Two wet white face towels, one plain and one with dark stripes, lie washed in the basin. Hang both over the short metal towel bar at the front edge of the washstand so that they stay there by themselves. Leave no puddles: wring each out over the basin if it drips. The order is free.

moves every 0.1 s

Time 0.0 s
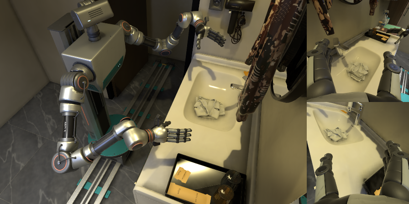C548 R526711393584532545554462425126t500425645i523574647m500574647r477574647e398726360 L580672512528522407404504472126t500576645i523426647m500426647r477426647e518729590

hold
R500498500 L500498500
R500492500e500492500 L500492500e500492500
R500484500e500483500 L500484500e500483500
R500478500e500478500 L500477500e501478500
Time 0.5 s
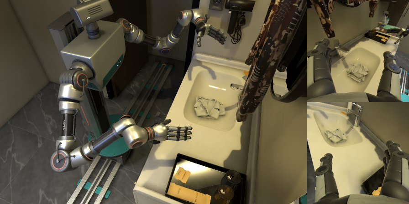C548 R526706393584532545554462425126t500425645i523574647m500574647r477574647e398722359 L580667512528522407404504472126t500576645i523426647m500426647r477426647e519725590

R499474500e502477499 L500473500e503475500
R500476500e501479499 L500477500e501478500
R500479500e500480500 L500480500e500480500
R500480500e500480500 L500480500e500480500
R500481500e500480500 L500481500e500481500
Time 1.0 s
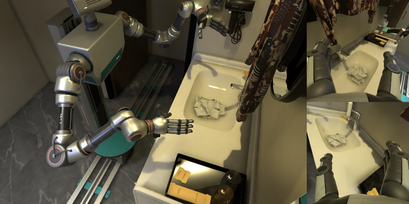C548 R526693393584532545554462425126t500425645i523574647m500574647r477574647e399711359 L580654512528522407404504472126t500576645i523426647m500426647r477426647e520712590

R500482500e500481500 L500482500e499482500
R500482500e500481501 L500482500e499482500
R500486500e498482502 L500486500e497484500
R500494500e498490502 Le497492500
hold
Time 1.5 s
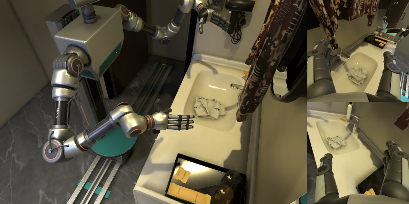C548 R525687393584532545554462425126t500425645i523574647m500574647r477574647e398702360 L579648512528522407404504472126t500576645i523426647m500426647r477426647e518704590

hold
hold
hold
R508504519502502503500t500502500i500498500m500498500r500498500 L499508499502499501500t500498500i500502500m500502500r500502500
R518509539503504506500t500507500i500492500m500492500r500492500 L500520497504498502500t500492500i500508500m500508500r500508500
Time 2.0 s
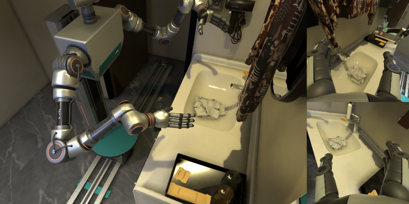C548 R527688396584533544554464424126t500425645i523573647m500573647r477573647e401704361 L579649512528524407404504472126t500575645i523426647m500426647r477426647e518704591

R522511546504505507500t500512500i500488500m500488500r500488500 L503533495505497503500t500488500i500512500m500512500r500512500
R522511546504505508500t500508500i500498500m500498500r500498500 L503541493507497504500t500489500i500511500m500511500r500511500
R520510545504505508500t500507502i500498501m500498501r500498501 L501544493508496504500t500491500i500511500m500511500r500511500
R520510545504505507500t500497499i500499499m500499499r500499499 L500544493508496503500t500493500i500511500m500511500r500511500
R520511545504505507500t500500499 L500544492508496504500t500494500i500511500m500511500r500511500
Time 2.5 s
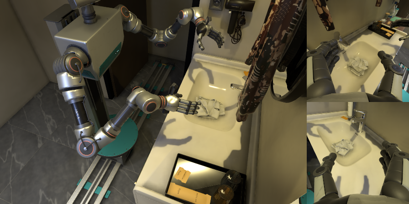C548 R539694421582541539551477417112t500435646i523565647m500565647r477565647e424717376 L580671508532537413406502466099t500561646i523444647m500444647r477444647e512711592

R521511545504505508500t500501498i500497499m500497499r500497499 L501544492508496504500t500494500i500511500m500511500r500511500
R521511545504505508500t500503500i500499500m500499500r500499500 L502545493508496504500t500493500i500511500m500511500r500511500e489513495
R520511545504505507500t500513502i500493501m500493501r500493501 L502544493508496504500t500492499i500511500m500511500r500511500
R520510545504505507500t500501500i500499500m500499500r500499500 L501544492508496504500t500491499i500512500m500512500r500512500
R520510544504505507500t500504501i500497501m500497501r500497501 L500543492508496504500t500490500i500512500m500512500r500512500
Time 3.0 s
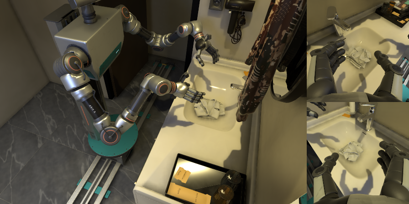C548 R551701448578551535545493411101t500441646i523559647m500559647r477559647e444724397 L581699504535553423409500459070t500550645i523462647m500462647r477462647e506718590

R520511544504505507500t500496499i500502500m500502500r500502500 L501534494507496503500t500490500i500505500m500505500r500505500
R519510542503505507500 L501525496505497502500t500490500i500505500m500505500r500505500
R511506526502503504500 L500513498t500490500
R503501508 Li500501500m500501500r500501500
R499500500500500500500 Lt500494499i500505499m500505499r500505499
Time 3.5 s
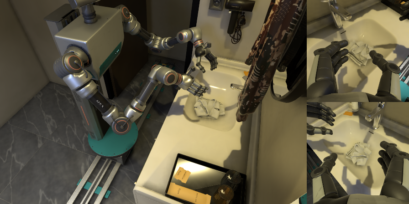C548 R558704463576556533540500408105t500438645i523560647m500560647r477560647e454725412 L582708502536559427410500456052t500538645i523468647m500468647r477468647e504721589

Lt500498500i500501500m500501500r500501500
R500499500500500499500 L500500500501502497500t500495500i500501500m500501500r500501500
R500494501503499494500 L501500501508513484500t500494499i500503499m500503499r500503499
R500488503506497489500 L500499500515524471500t500488498i500506499m500506499r500506499
R499485503506496487500 L499499500518529465500t500499500i500501500m500501500r500501500
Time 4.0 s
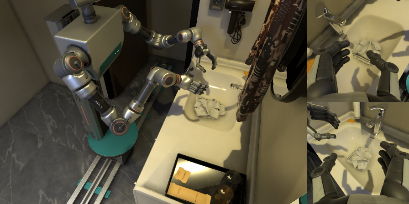C548 R558700464581545538543500409105t500437645i523560647m500560647r477560647e452726412 L582708502536559428408533481038t500529644i523473646m500473646r477473646e505717593

R499484502507496486500 L500500500518530463500t500501501i500498501m500498501r500498501
R499484503507496486500 L500500501518530463500t500503501
R499486504506497487500e488507498 L500500500518530463500i500498500m500498500r500498500
R500492502504498492500e492505498 L500500500518530463500
R500497500502499497500e497502499 L500500500518530463500
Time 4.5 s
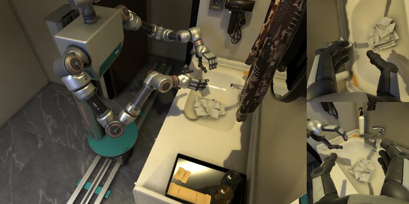C548 R557693465585525546547500412105t500437645i523560647m500560647r477560647e446730411 L582708502537559428460580545043t500531645i523470647m500470647r477470647e509708604

L500500501519530463500
L500499501519530464500
L500500500518530464500
L500500500518531463500
L500500500518531463500
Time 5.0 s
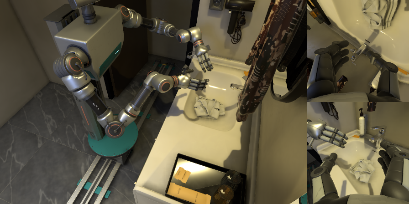C548 R557693465585524546548500412105t500437645i523560647m500560647r477560647e445730411 L582708502536559427548555568043t500531645i523470646m500470646r477470646e512698611

L500500500518530463500
L500500500518530463500
L500500500519530463500
L500500501519530463500
L500500500518530464500
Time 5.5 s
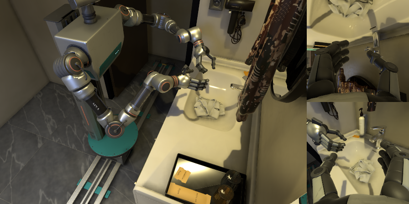C548 R557693465585524546548500412105t500437645i523560647m500560647r477560647e445730411 L581708502536559428593481531043t500531645i523470646m500470646r477470646e514689615

L500500500518530464500
L500500500518530463500
L500499500518530463500
L500499500518530463500
L500500500518530463500
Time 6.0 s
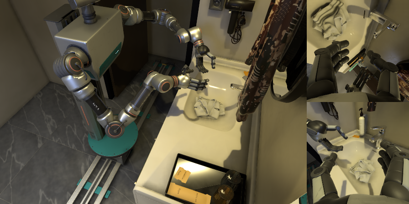C548 R557693465585524546548500412105t500437645i523560647m500560647r477560647e445730411 L581708502536559427556424466043t500531645i523470646m500470646r477470646e515682617

L500500501518528465500
L500500501514522473500
L500500500509515481500
L500500498507512485500e505478503
L500500498507512487500e510454504
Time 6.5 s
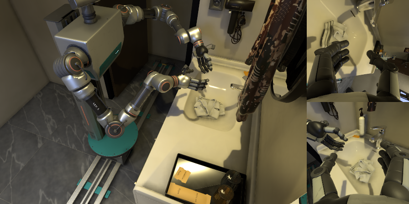C548 R557693465585524546548500412105t500437645i523560647m500560647r477560647e445730411 L581708502536559428504421438043t500531645i523470646m500470646r477470646e517675618

L500499501507511487500e510447502
L500500502508512484500e508448499
L500501502509515482500
L500501502510517481500
L500501501511518479500
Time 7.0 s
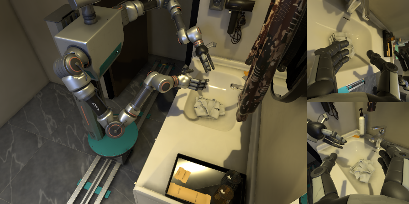C548 R557693465585524546548500412105t500437645i523560647m500560647r477560647e446731411 L582707502536558427461439431043t500531645i523470646m500470646r477470646e522649617

L500501500514522472500
L499501499517527466500
L500501500519530464500
L502505499517529467500
L508519494511521482500
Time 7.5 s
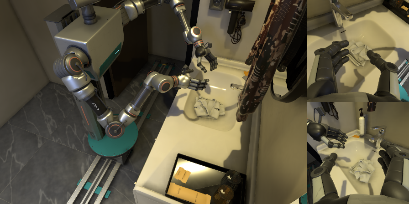C548 R557693465585524546548500412105t500437645i523560647m500560647r477560647e446731411 L582709502535559427411498455043t500531645i523470646m500470646r477470646e524639612

L515533489506513496500
L519538485503510501500e516537479
Re500499500 L519539485503509501500e513543478
L518539487503508501500e510542477
L517537487502508501500e508544475
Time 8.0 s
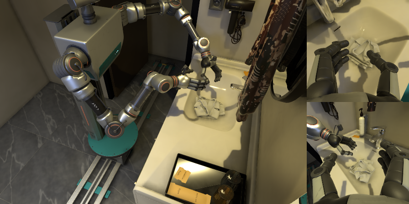C548 R557693465585524546548500412105t500437645i523560647m500560647r477560647e445730411 L589726495524563427405501470043t500531645i523470646m500470646r477470646e531655601

L502501501500500500500
R502499501
hold
hold
hold
L503505487505501502500
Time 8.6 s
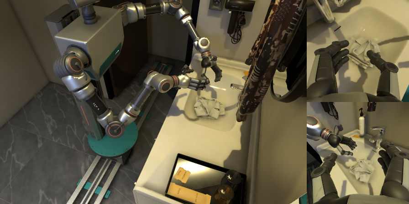C548 R557693465585524546548500412105t500437645i523560647m500560647r477560647e446730411 L590726496524563426405501470043t500531645i523470646m500470646r477470646e531654601

L506511476510502504500e516488460
L509515473511502504500e515494457
L509518476510502503500e512503460
L508519480508502502500e509513465
L508520484507502502500e505518470
